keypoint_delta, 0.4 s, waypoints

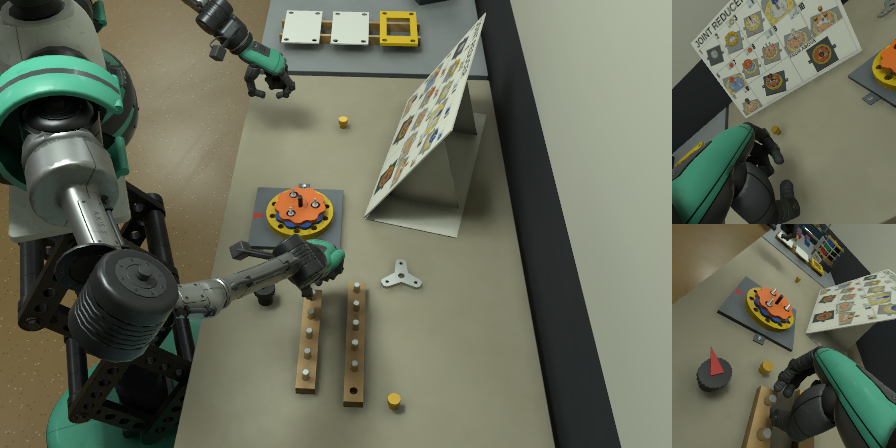R -43 990 810, 1 100 3, 25 -3 97, 16, tips 15 31 124, 23 61 125, 6 62 124, -10 40 66, -21 39 59. L -144 951 1316, 1 100 0, -100 1 4, 11, tips 17 -28 106, 17 -66 108, 6 -44 74, -10 -40 66, -21 -39 59. Base. Camera 1051, 0 72 70, 100 0 0

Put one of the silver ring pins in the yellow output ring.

R500500501503499508498500489t500501500i500501500m500500500r500501500l501501501 L500500499496501501505501501t501500500i500500501m500500499r500500500l500500500 B500500500
